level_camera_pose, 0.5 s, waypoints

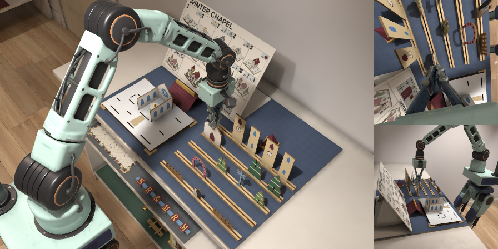R 87 977 821, 0 100 -1, -75 -1 -66, 3. Base. Camera 1914, 0 77 64, 100 0 0
R522744455500600499425499434003 B500500500

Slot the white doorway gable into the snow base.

R520733455500600499426499433000
